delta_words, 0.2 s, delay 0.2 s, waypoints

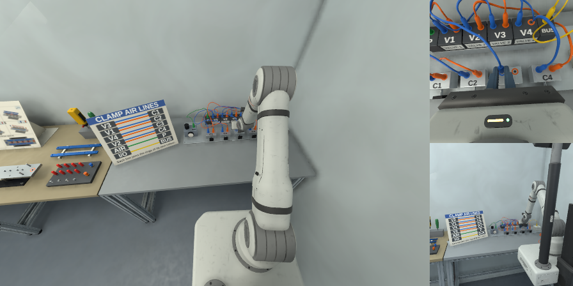R 153 672 722, -6 75 66, 100 -1 9, 12. Base. Camera 755, 0 76 65, 100 0 0

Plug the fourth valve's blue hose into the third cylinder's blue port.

R left 1 down 5 tipaway 2 close 12 B500500500
